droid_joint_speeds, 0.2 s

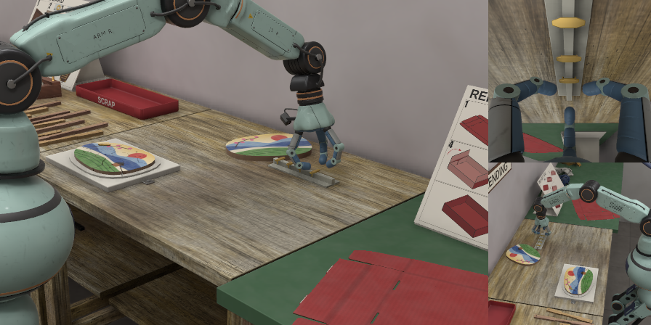R joints 8 59 55 -15 56 27, 643 -155 34, 1 -24 -97, 89 -44 12, 44, tips 0 -30 132, 26 15 132, -26 15 133. Torso joints 277. Base. Camera -548 -1307 660, 60 72 -35, 77 -64 1

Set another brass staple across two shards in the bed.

[0.01, 0.03, -0.01, 0.00, -0.02, 0.00, 0.69, 0.000, 0.000, 0.000, 0.000, 0.000, 0.000, 0.000, 0.000, 0.000, 0.000, 0.000, 0.000, 0.00]
